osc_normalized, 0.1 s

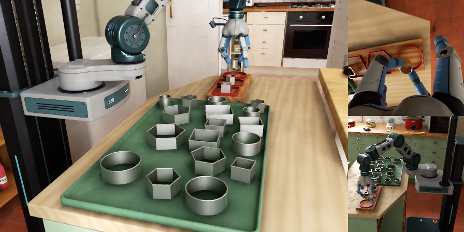R 514 405 99, -1 -1 -100, 83 56 -1, 27, tips 0 -23 157, 98 0 155, 0 23 157, -98 0 156. Base. Camera 673 -891 383, -29 88 -38, 95 30 -3

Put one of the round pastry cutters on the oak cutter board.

[0.005, 0.022, -0.006, 0.000, 0.000, 0.000, 0.84, 0.000, 0.000, 0.000, 0.000, 0.000, 0.000, 0.000, 0.000, 0.000, 0.000, 0.000, 0.000, 0.000, 0.000, 0.000]
